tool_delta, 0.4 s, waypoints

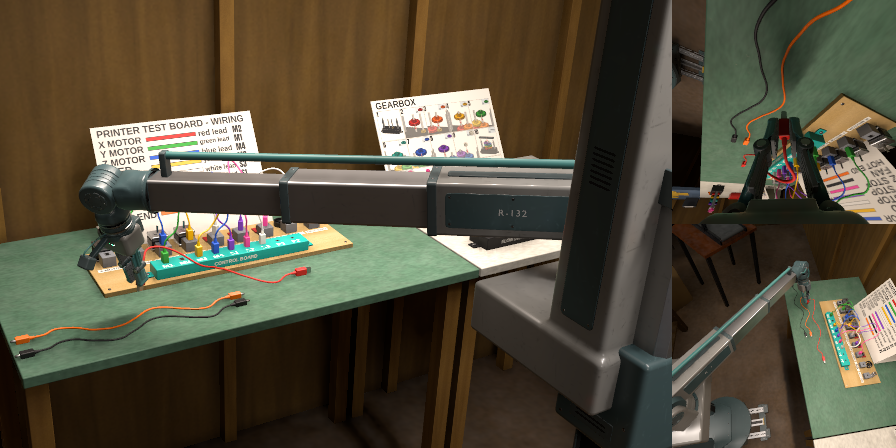R -370 794 1531, 15 94 31, -87 -3 49, 13. Base. Camera 1691, 2 40 92, 100 -4 0

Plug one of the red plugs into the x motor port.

R496571497480482450487 B500500500
